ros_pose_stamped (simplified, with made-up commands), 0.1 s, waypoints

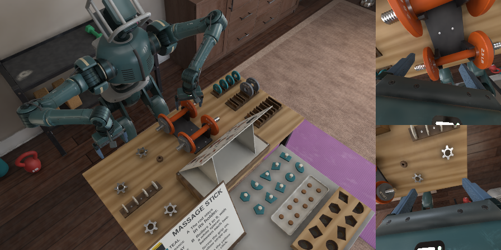R 389 -335 248, -2 0 -100, 0 -100 0, 110. L 377 102 158, -6 -1 -100, -51 -86 4, 108. Base. Camera 1085 -508 1216, -46 39 -79, 67 74 -3
right_pose: {position: {x: 0.3893, y: -0.3351, z: 0.2476}, orientation: {x: 1.000, y: 0.001, z: -0.008, w: 0.002}}
right_gripper: {position: 0.1100}
left_pose: {position: {x: 0.3775, y: 0.1023, z: 0.1582}, orientation: {x: 0.964, y: -0.266, z: -0.027, w: 0.013}}
left_gripper: {position: 0.1081}
base: {forward: 0.0000, left: 0.0000, turn_left: 0.000}

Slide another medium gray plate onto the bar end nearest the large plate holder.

right_pose: {position: {x: 0.3891, y: -0.3358, z: 0.2474}, orientation: {x: 1.000, y: 0.000, z: -0.001, w: -0.001}}
left_pose: {position: {x: 0.3943, y: 0.1951, z: 0.1482}, orientation: {x: 1.000, y: 0.018, z: -0.020, w: 0.001}}
base: {forward: 0.0004, left: -0.0007, turn_left: 0.000}
